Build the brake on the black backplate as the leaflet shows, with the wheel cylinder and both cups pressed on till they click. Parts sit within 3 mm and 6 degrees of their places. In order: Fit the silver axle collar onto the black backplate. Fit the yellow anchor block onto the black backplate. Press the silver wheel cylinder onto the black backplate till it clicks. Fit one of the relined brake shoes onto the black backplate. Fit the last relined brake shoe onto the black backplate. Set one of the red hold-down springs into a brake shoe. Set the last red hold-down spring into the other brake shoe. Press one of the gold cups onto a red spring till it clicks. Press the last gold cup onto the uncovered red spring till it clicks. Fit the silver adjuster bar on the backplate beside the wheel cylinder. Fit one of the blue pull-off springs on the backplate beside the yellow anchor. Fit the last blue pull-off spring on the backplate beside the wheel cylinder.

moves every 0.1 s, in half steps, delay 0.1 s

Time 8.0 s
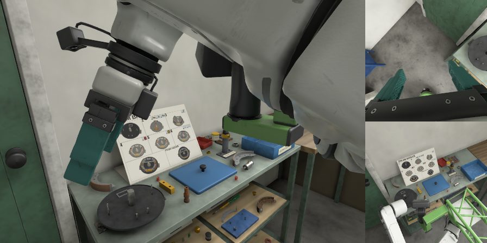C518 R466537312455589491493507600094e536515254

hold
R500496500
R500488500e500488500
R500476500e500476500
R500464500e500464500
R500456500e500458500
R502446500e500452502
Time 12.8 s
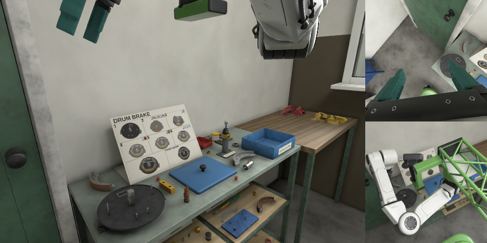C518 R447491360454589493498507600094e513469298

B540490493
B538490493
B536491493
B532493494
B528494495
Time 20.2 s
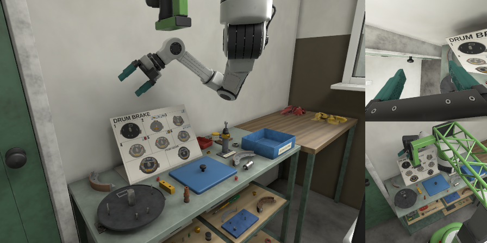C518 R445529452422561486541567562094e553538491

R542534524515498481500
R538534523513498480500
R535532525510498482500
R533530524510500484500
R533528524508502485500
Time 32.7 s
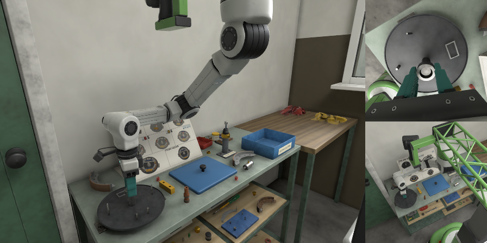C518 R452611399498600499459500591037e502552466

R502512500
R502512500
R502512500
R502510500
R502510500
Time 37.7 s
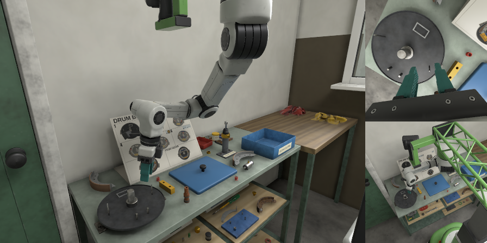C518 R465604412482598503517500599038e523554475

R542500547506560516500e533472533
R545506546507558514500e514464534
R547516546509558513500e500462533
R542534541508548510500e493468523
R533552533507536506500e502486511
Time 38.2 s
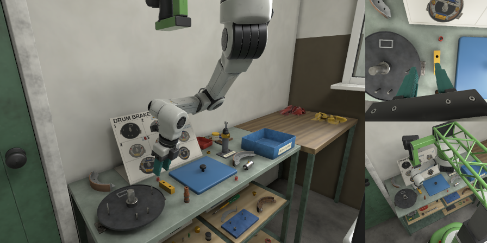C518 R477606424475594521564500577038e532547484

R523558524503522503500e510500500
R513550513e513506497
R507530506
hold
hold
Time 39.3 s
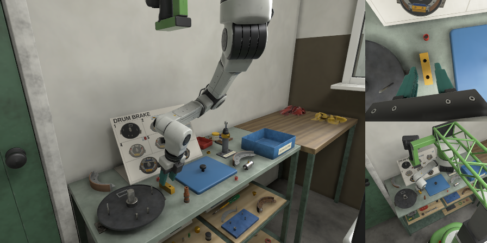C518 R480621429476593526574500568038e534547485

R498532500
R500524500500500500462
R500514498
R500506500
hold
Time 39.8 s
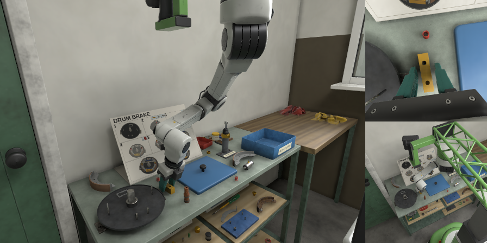C518 R479628430476593526573500568037e534548484

hold
hold
hold
hold
R500476498
R499448494500496500500
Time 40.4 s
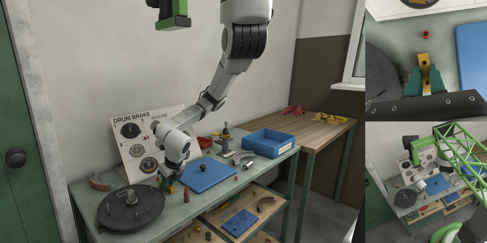C518 R479628430476593526573500568020e534548483

R492426482500486500500
R488416471500474500500
R483420459502460500500
R481432448502450500500
R478454443500444500500
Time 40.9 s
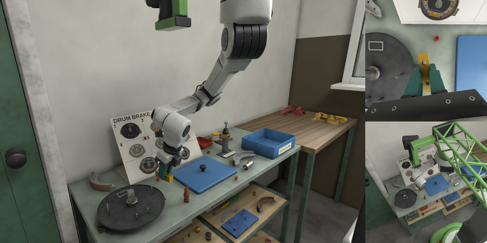C518 R477610424471593521560500580020e527542487

R477474441500442500500
R479488440500440500500
R479494440500440500500
R479498442498440500500e436462491
R479498442498440501500e438462485
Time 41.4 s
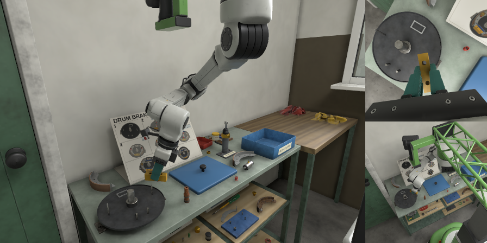C518 R472604408465593505511499599020e510535486

R481498440500442502500e436464483
R483498441500442500500e434464476
R483500442500440500500e434460474
R482504444498442500500e439462471
R485518449498456500500e448480467
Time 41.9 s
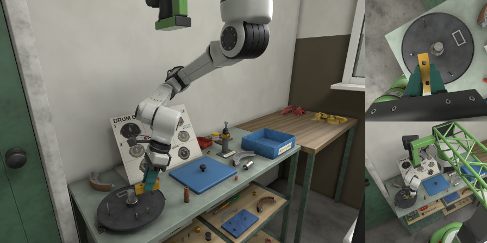C518 R466604393467593486458499591020e493525481

R487534458500470500500
R492544473500484500500
R496540489
R500524498
R502508500
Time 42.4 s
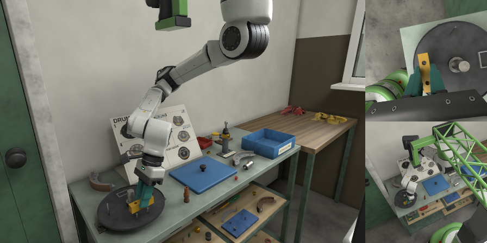C518 R463613383472593478437500577020e485525473

hold
hold
hold
R500500500
R500502500
R500506500
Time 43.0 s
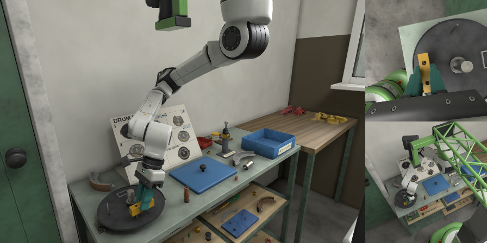C518 R464614384472593478437500578020e485526473

R500508500
R500510500
R500510500
R500510500
R502508500
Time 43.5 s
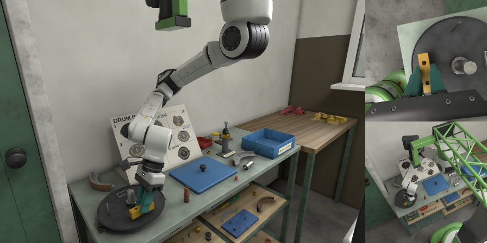C518 R463617383472593478437500578020e485528473

R502508500
R500510500
R500510500
R500510500
R500508500
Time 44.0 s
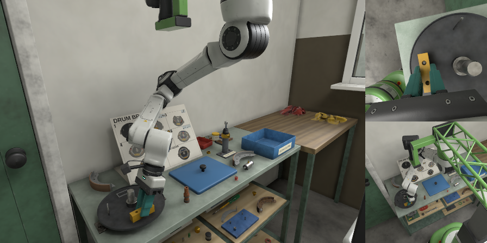C518 R463620384472593478437500578020e486530472

R500504500
hold
hold
R500498500
hold
hold
hold
R500500500500500500510
R500500500500500500506
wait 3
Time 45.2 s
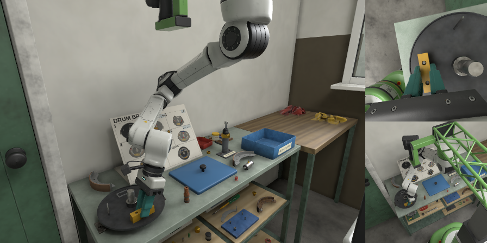C518 R463620384472593478437500578022e486530472

hold
R500496500
R500476500
R501452502
R505426514500502500500
R511414531500508500506e511444540
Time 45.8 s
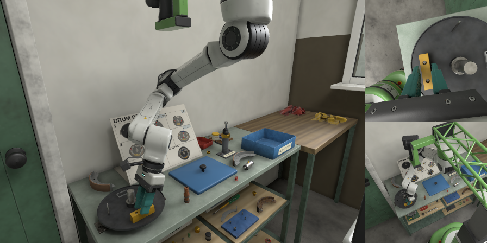C518 R463616384472593477437500578026e486528473

R519434560500526500500
R525466584500546498500
R533486594500556498500
R537492595502560499500e597512552
R540494592502562499500e594510545
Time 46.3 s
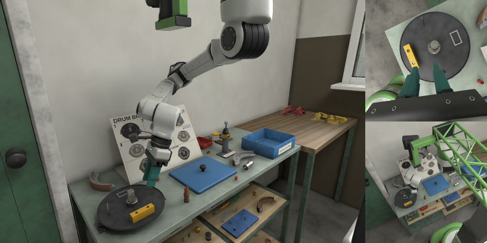C518 R469602400468594486462500592032e500521487

R543496588500562498500
R548496585501560496500
R550496584501560496500
R553498580500562498500
R556498575500562498500e604506510
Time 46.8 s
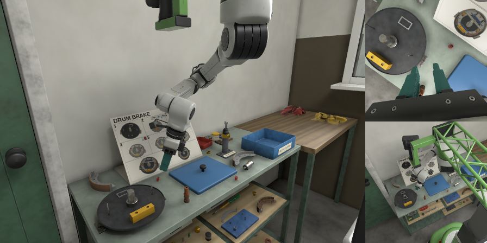C518 R480600424467594505516500599032e527524496

R561500570500562498500e600502505
R564502569500562498500
R567502563499562498500
R568502559499562498500
R573504556499562498500
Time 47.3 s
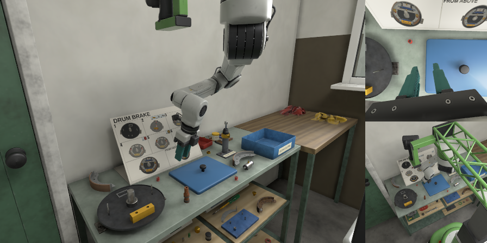C518 R497601442476595521567501574032e556524497

R576506551499562498500
R579506548499562498500
R580506544499562498500e597488463
R583508538499562498500e598484460
R587510533498560500500e597484447
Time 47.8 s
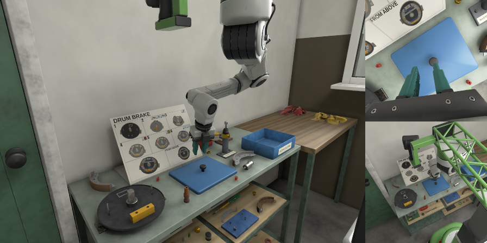C518 R517602456492596528597500526032e584523489

R590510530500560500500e597482439
R592512526498560500500
R593514522498560500500
R594514518498560500500
R595514514498560500500
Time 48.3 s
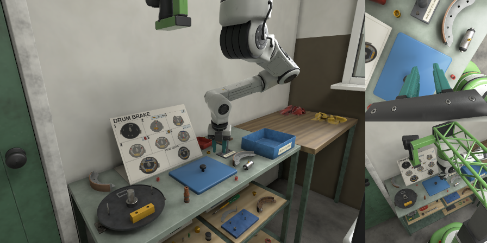C518 R541605463508596526596500471032e609518473

R599516509498558501500
R595518506500548502500e560466422
R589520505500536500500
R569524502500520500500
R549530501
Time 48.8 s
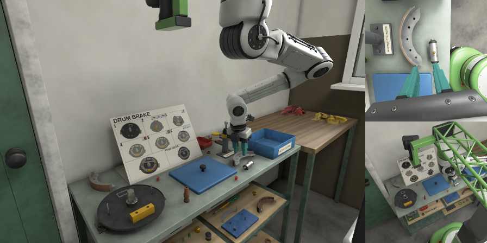C518 R566610466518597519572500431032e626510452

R525522500
hold
R500500500
hold
hold
R506516508
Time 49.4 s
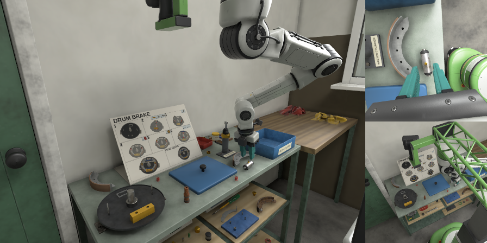C518 R572614466518597518570500429032e629509447

R513532513
R512546511
R505550503
R500544500
R500532500500500500468e490520508
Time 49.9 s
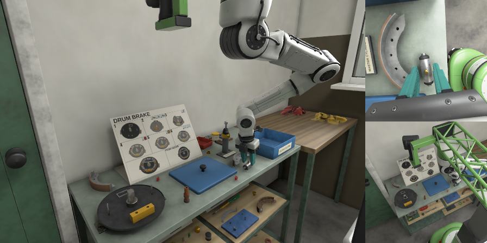C518 R574624468518597518570500429032e628514447

R500518500e494508509
R500508500e497504503
Re498504500
hold
hold
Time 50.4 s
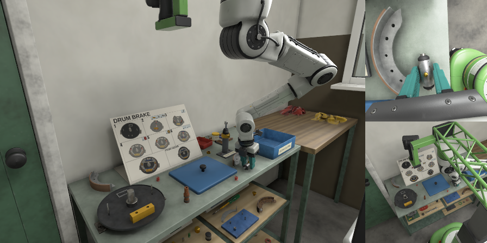C518 R574628468518597518570500429032e626517448

hold
hold
hold
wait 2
R498472500
R492446500500498500500
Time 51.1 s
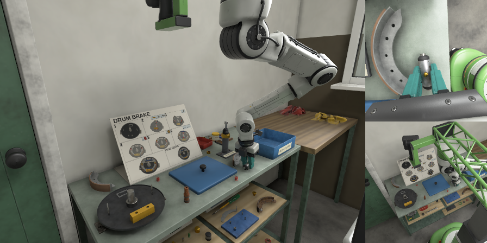C518 R574628468518597518570500429023e626517448

R469438503500488500500
R439444506500476500500
R417458505500460500500
R408472505500448500500e447504584
R405480502500444500500
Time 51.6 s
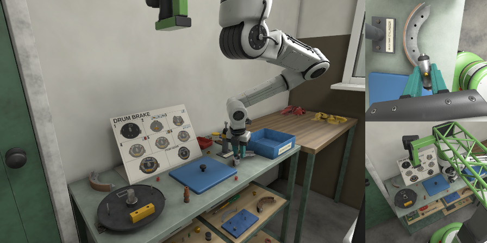C518 R560614469514597522584500446023e624512456

R403480500500444500500
R404482496500442500500
R405482492500442500500
R406482490500442500500
R407484486500442500500e411500571
